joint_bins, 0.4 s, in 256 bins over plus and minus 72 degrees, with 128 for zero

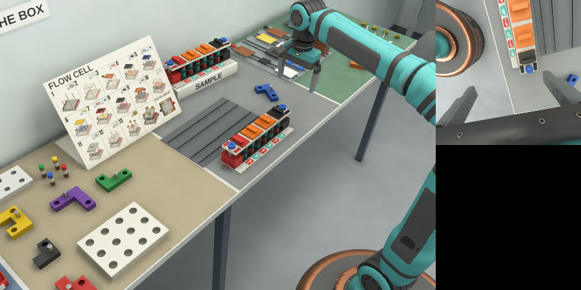R joints -4 -7 96 0 92 77, 578 34 248, 0 0 -100, 96 30 -1, 110. Camera -273 859 1030, 62 -39 -68, -51 -86 3

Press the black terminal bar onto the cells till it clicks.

done
